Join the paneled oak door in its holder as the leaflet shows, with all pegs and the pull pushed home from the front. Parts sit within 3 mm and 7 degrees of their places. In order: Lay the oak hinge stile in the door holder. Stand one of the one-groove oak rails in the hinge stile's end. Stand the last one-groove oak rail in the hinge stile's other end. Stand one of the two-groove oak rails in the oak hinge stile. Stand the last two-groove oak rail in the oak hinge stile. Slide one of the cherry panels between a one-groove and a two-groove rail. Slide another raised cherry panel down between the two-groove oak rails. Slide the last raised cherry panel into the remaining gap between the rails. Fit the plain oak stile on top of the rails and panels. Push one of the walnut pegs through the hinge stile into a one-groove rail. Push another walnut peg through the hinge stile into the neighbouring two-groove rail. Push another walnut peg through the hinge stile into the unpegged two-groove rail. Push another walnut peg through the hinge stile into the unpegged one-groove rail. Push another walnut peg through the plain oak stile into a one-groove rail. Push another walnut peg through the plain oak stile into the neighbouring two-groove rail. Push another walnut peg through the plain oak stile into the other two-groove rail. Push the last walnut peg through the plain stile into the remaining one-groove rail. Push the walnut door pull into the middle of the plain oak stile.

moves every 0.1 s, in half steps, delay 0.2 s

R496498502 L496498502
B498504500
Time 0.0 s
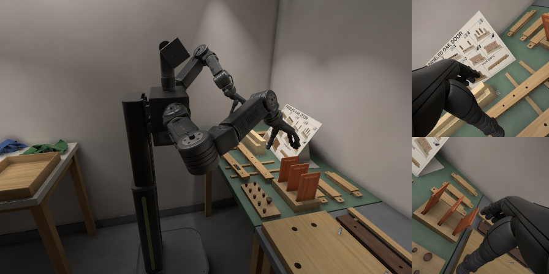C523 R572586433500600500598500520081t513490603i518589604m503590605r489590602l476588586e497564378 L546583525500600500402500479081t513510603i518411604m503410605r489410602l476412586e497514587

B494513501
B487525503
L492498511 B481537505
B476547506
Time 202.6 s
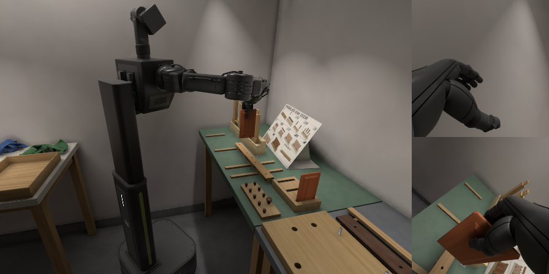C523 R556584534500600500476500597008t512526604i517547606m504547605r490544602l477543591e531533446 L470556641588512545525569432062t513498604i518423605m503423606r489422602l477422591e370600595

R508400593503552500500
R508402593503552500500e531456568
R506402592502552501500e530448574
R505404594501552498500t498517494m499499500e526442582
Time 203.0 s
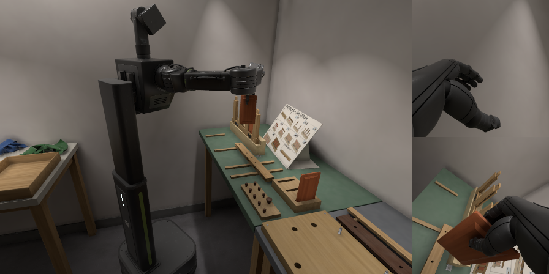C523 R558568549500600500505500600008t512526604i517547606m504547605r490544602l477543591e536528455 L470556641588512545525569432062t513498604i518423605m503423606r489422602l477422591e370600595

R505414594501550498500
R507430595501550498500
R508454593501552498500
R508474593501552498500
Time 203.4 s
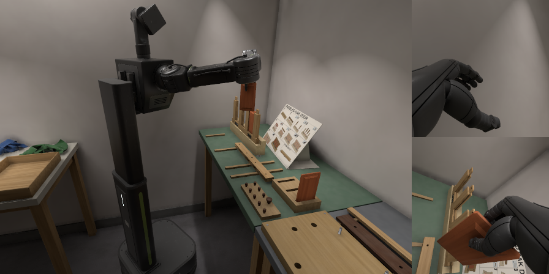C523 R559554565499600500533500594008t512526604i517547606m503547605r490544602l477543591e540519469 L470556641588512545525569432062t513498604i518423605m503423606r489422602l477422591e370600595

R509488592501552498500
R509492592501552498500
R509494592501552498500e492468614
R506496592501550498500e486470616
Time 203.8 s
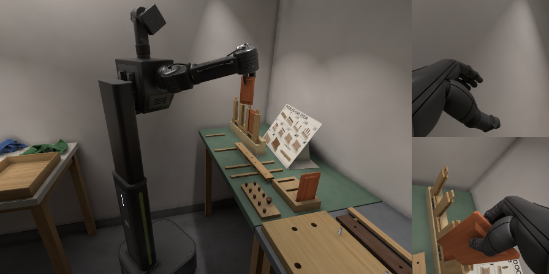C523 R561551580500600500559500581008t512526604i517547606m503547605r490544602l477543591e542513486 L470556641588512545525569432062t513498604i518423605m503423606r489422602l477422591e370600595

R506496592500550497500
R508496590500550497500
R509496592498552499500e457478632
R510498590501550498500e448482631
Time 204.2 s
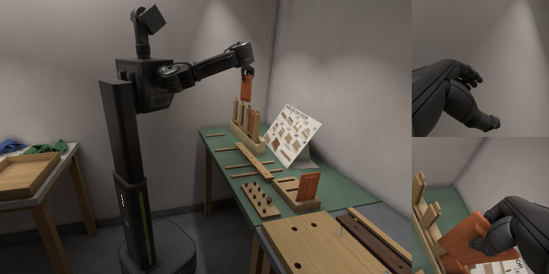C523 R563550596500600500579500561008t512526604i517547606m503547605r490544602l477543591e539509505 L470556641588512545525569432062t513498604i518423605m503423606r489422602l477422591e370600595

R513506580501544498500t499517494l499500500e444488623
R515516564501536498500e448502603
R519524539e465512574
R518526519500512497500
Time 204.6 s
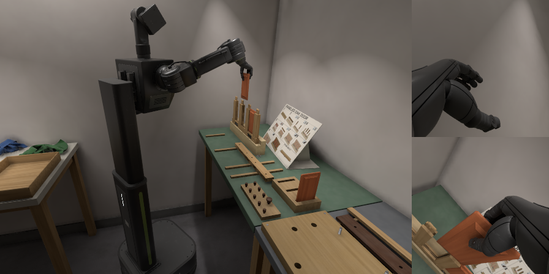C523 R565551610499600500592501539008t512526604i517547606m503547605r490544602l476543591e530506524 L470556641588512545525569432062t513498604i518423605m503423606r489422602l477422591e370600595

R515520504
hold
hold
hold
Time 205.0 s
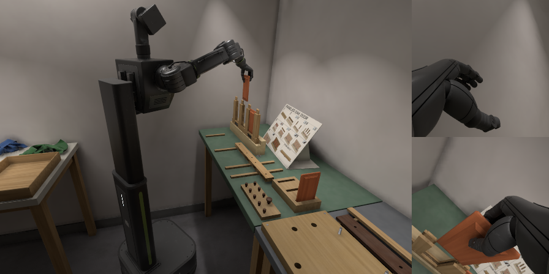C523 R568554613500600500594500534008t512526604i517547606m503547605r490544602l476543591e528508530 L470556641588512545525569432062t513498604i518423605m503423606r489422602l477422591e370600595

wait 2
R498500496
R501502496502498501500
R505504496502496501500
R505510496503496502500
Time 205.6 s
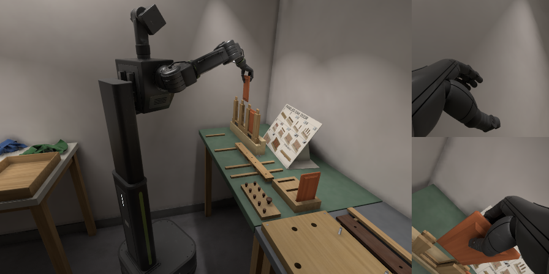C523 R568555613500600500594500534008t512526604i517547606m503547605r490544602l476543591e528508529 L470556641589512545525569432062t513498604i518423605m503423606r489422602l477422591e370600595

R505518496
R502526497503498500500
R500528497
R498528496
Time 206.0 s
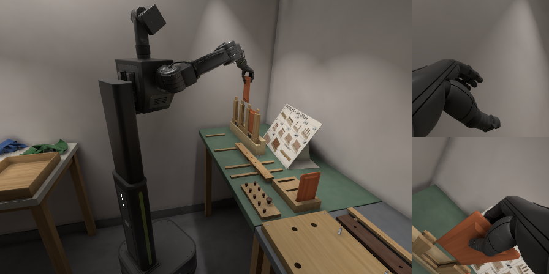C523 R569557613499600501594500535008t512526604i517547606m503547605r490544602l476543591e529510529 L470556641589512545525569432062t513498604i518423605m503423606r489422602l477422591e370600595

R498526496
R498522496
hold
hold
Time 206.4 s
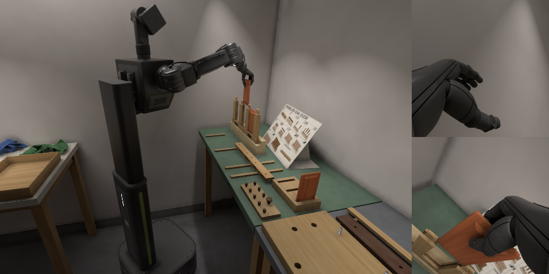C523 R569562613500600502593499536008t512526604i517547606m503547605r490544602l476543591e530512528 L470556641589512545525569432062t513498604i518423605m503423606r489422602l477422591e370600595

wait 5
R499498494
hold
hold
hold
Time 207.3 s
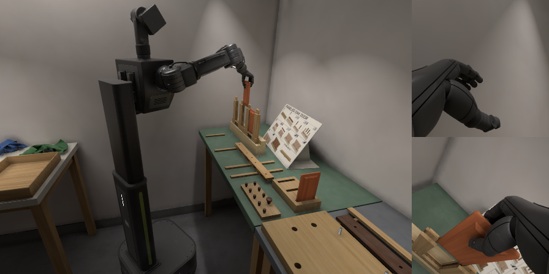C523 R569563612500600502593499536008t512526604i517547606m503547605r490544602l476543591e530512528 L470556641589512545525569432062t513498604i518423605m503423606r489422602l477422591e370600595

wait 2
R498502499499498502500
R498506499
R498510499
R498512496
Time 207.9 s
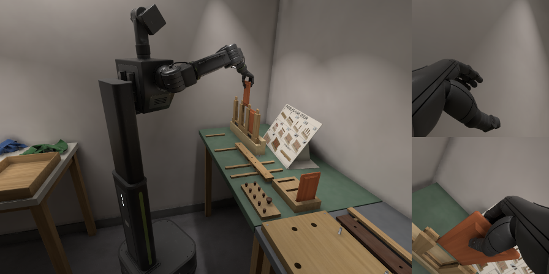C523 R569564612499600501593500536008t512526604i517547606m503547605r490544602l476543591e530513528 L470556641589512545525569432062t513498604i518423605m503423606r489422602l477422591e370600595

R498512496
R498510496
hold
hold
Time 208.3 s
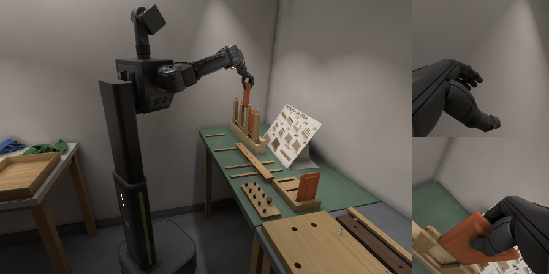C523 R569566612499600501593500537008t512526604i517547606m503547605r490544602l476543591e531514528 L470556641589512545525569432062t513498604i518423605m503423606r489422602l477422591e370600595

hold
hold
R498510496
R498522496
R500542497
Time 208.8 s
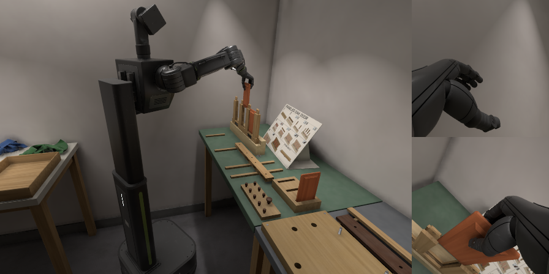C523 R569567612499600501593500537008t512526604i517547606m503547605r490544602l476543591e531514528 L470556641589512545525569432062t513498604i518423605m503423606r489422602l477422591e370600595

R500554497e500522510
R500566497
R500570497500500497500
R498572496
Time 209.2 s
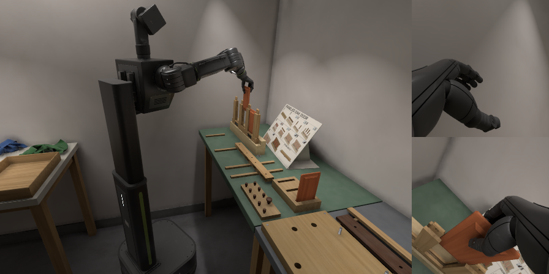C523 R569575612499600501593500537008t512526604i517547606m503547605r490544602l476543591e531517529 L470556641588512545525569432062t513498604i518423605m503423606r489422602l477422591e370600595

R498572496
R497572498
R498572499
R500570497
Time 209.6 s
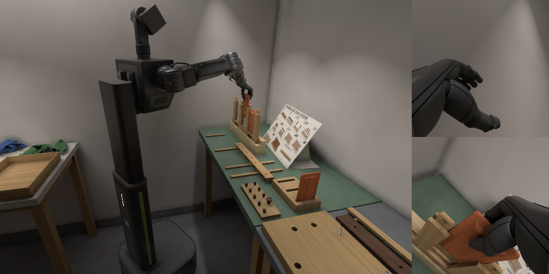C523 R569587612500600501593500537008t512526604i517547606m503547605r490544602l476543591e532523531 L470556641589512545525569432062t513498604i518423605m503423606r489422602l477422591e370600595

R500564497e494538515
R498554496501502498500e492528514
R498544496
R498530496
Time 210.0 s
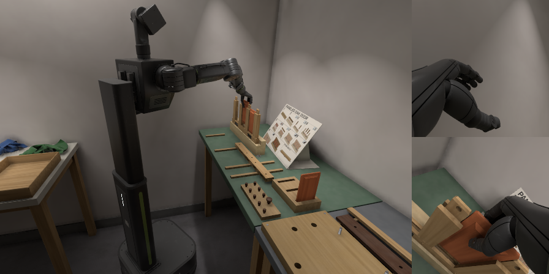C523 R569598613500600501593500536008t512526604i517547606m503547605r490544602l476543591e531529533 L470556641588512545525569432062t513498604i518423605m503423606r489422602l477422591e370600595

R498522496
R500516497
R500510497
hold
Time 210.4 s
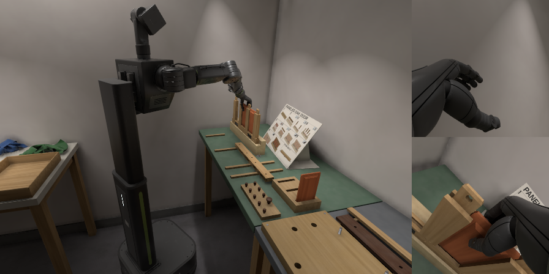C523 R569603613501600501593499536008t512526604i517547606m503547605r490544602l476544591e530532534 L470556641589512545525569432062t513498604i518423605m503423606r489422602l477422591e370600595

R498502496
hold
hold
hold
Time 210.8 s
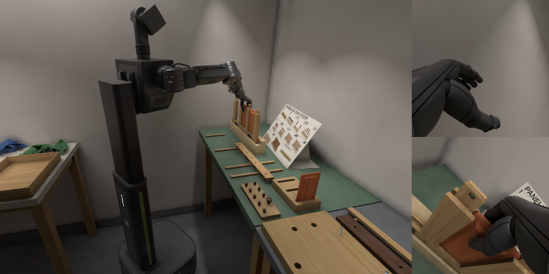C523 R569604612501600501593499536009t512526604i517547606m503547605r490544602l476544592e530532534 L470556641589512545525569432062t513498604i518423605m503423606r489422602l477422591e370600595

Rt499508498i500495498m501500500r500498499
Rt500499500i500499500m500499500r500499500
Ri500501500m500501500r500501500l500501500
Rt500499500i500502500m499502500r500502500l500502500
Rt500499500i500503500m500503500r500503500l500503500
Rt500498500i500503500m500504500r500503500l500504500
Rt500492500i500510500m500510500r500512500l500512500
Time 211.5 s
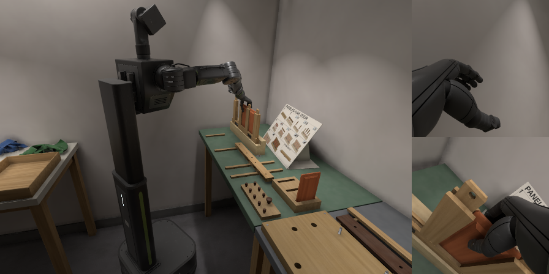C523 R569604613501600501593499536013t512524605i517550606m503549605r490547602l476546591e530533534 L470556641589512545525569432062t513498604i518423605m503423606r489422602l477422591e370600595

Rt500492500i500511500m500511500l500515500
Rt500495500l500511500
Rt500499500i501504500r500506500l501508500
Rt500501500
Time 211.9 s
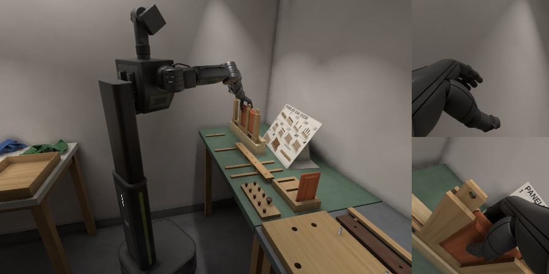C523 R569604612501600501593499536031t512517605i517560606m503560605r490557602l476559592e530533534 L470556641589512545525569432062t513498604i518423605m503423606r489422602l477422591e370600595

hold
Rm501500500
hold
Ri500499499
R500496497
R500488497
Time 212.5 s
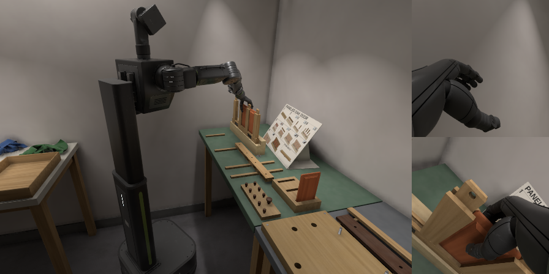C523 R569604612501600501593499536030t512518605i518560605m504561605r490561602l477563592e530533534 L470556641589512545525569432062t513498604i518423605m503423606r489422602l477422591e370600595

R500472497
R498456496
R498440496
R498430496
R498420496
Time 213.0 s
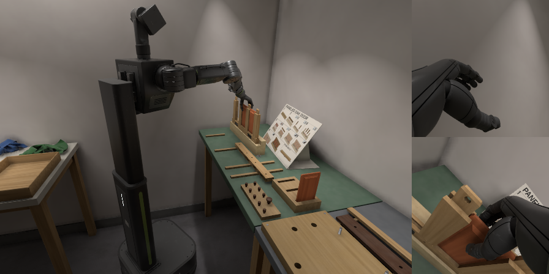C523 R569600612501600501593499536030t512518605i518560605m504561605r490561602l477563592e531529532 L470556641589512545525569432062t513498604i518423605m503423606r489422602l477422591e370600595

R497408498e500454490
R498392496e497444490
R497392498e494446491
R497408498e492456497
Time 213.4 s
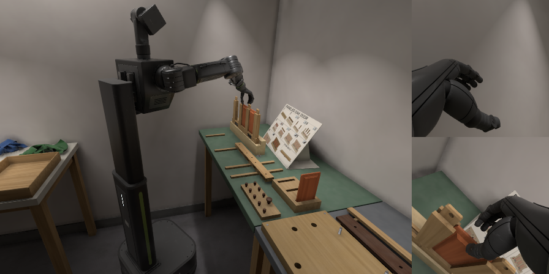C523 R569587612501600501593499536030t512518605i518560605m504561605r490561602l477563592e532522530 L470556641589512545525569432062t513498604i518423605m503423606r489422602l477422591e370600595

R497436498
hold
hold
hold
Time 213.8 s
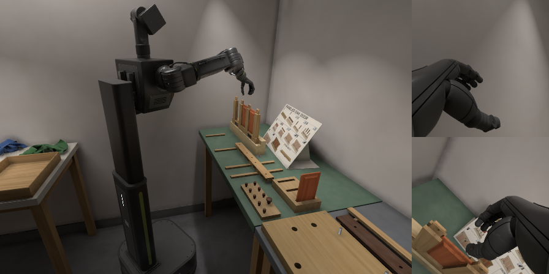C523 R569572612501600501593499536030t512518605i518560605m504561605r490561602l477563592e531515529 L470556641589512545525569432062t513498604i518423605m503423606r489422602l477422591e370600595

hold
R498498496
hold
B500496497
B501490492
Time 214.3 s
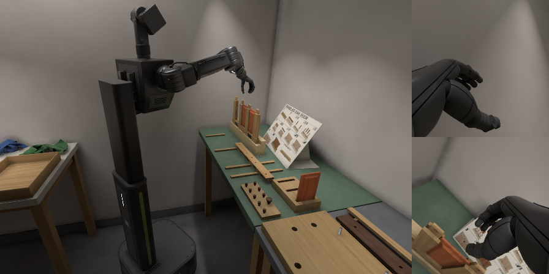C523 R569572612501600501593499536030t512518605i518560605m504561605r490561602l477563592e531515529 L470556641589512545525569432062t513498604i518423605m503423606r489422602l477422591e370600595

B501483486
B501475480
B501468474
B501461469
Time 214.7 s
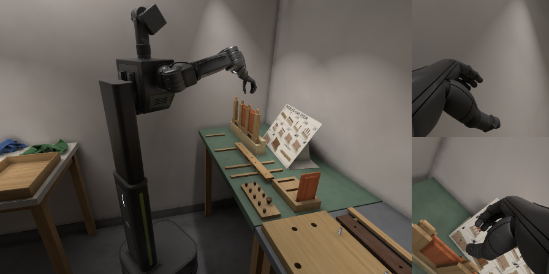C523 R575571605501600501594499533030t512518605i518560605m504561605r490561602l477563592e536515520 L476556637590512542523569431062t513498604i518423605m503423606r489422602l477422591e378600592

B501456464
B502450460
B502445456
B501440452
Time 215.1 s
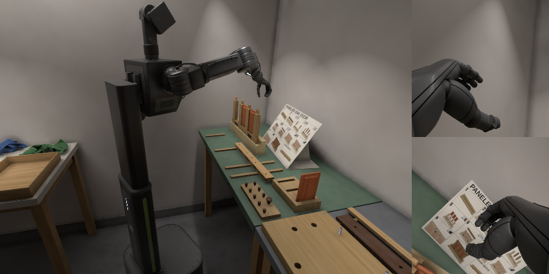C523 R595572577501600501597499524030t512518605i518560605m504561605r490561602l477563592e549515495 L500556618593512534517569430062t513498604i518423605m503423606r489422602l477422591e399600583

B501437449
B501434446
B501431444
B501429443
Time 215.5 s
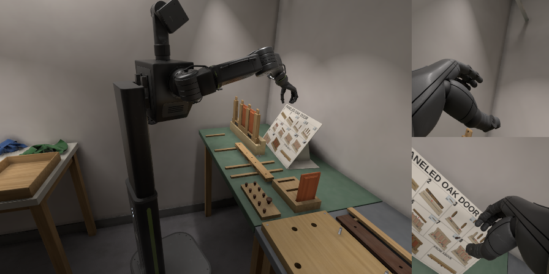C523 R620572533501600501600499510030t512518605i518560605m504561605r490561602l477563592e563515457 L532556587597512520506569428062t513498604i518423605m503423606r489422602l477422591e427600566

B501429443
B500429443
B500430444
B501432445
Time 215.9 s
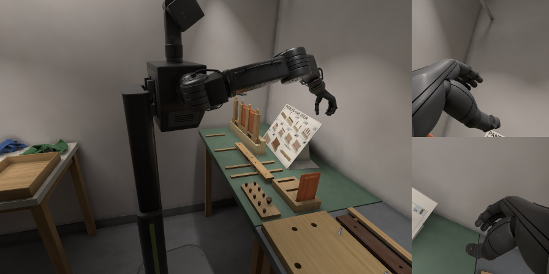C523 R641572477501600501600499493030t512518605i518560605m504561605r490561602l477563592e571515412 L563556545599512504494569428062t513498604i518423605m503423606r489422602l477422591e456600542

B501434447
B501437449
B501441453
B501446456
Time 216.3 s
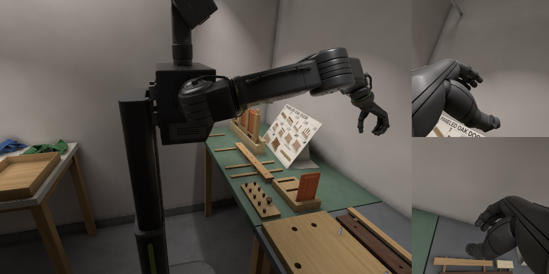C523 R651572421501600501597499477030t512518605i518560605m504561605r490561602l477563592e572515369 L585556501599512488483569430062t513498604i518423605m503423606r489422602l477422591e479600516

B501451461
R495496504500500500500 B502457465
B502464470
B501470475
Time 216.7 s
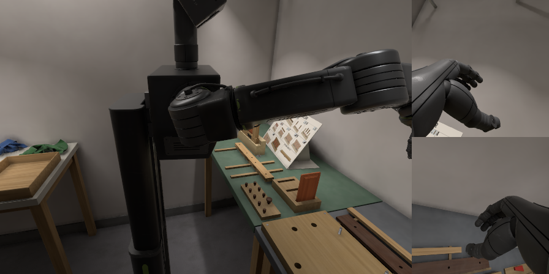C523 R653572377501600501594499465030t512518605i518560605m504561605r490561602l477563592e569515336 L597556464596512476474569433062t513498604i518423605m503423606r489422602l477422591e493600493

B501477481
R495498506 B501484487
B500491493
hold
